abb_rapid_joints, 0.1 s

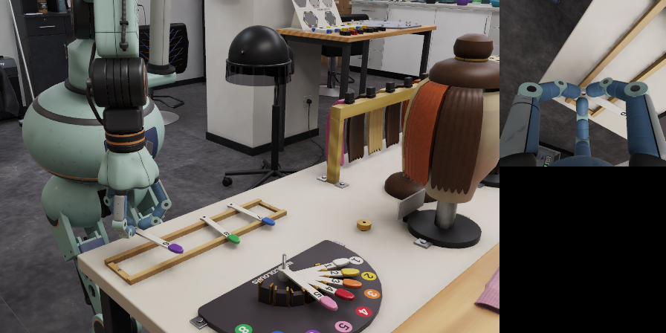R joints 29 37 116 12 21 -44, 357 -218 40, 0 1 -100, 100 7 0, 11, tips 0 -12 132, 13 7 132, -12 6 133. Torso joints 274. Base. Camera 995 -644 448, -62 70 -36, 75 67 1
MoveAbsJ [29.4,36.9,115.7,11.7,21.1,-44.4], vmax, fine, tool0;
g_MoveTo 10.8;
Set_thumb [0.0,-12.4,131.7];
Set_index [12.9,6.5,132.4];
Set_middle [-11.9,6.0,132.7];
Set_torso [273.7];
Set_base [0.0,0.0,0.0];

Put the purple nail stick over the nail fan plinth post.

MoveAbsJ [27.5,35.6,113.3,9.5,24.7,-37.2], vmax, fine, tool0;
g_MoveTo 0.0;
Set_thumb [0.0,-11.4,131.7];
Set_index [6.9,5.5,129.4];
Set_middle [-6.0,5.0,129.7];
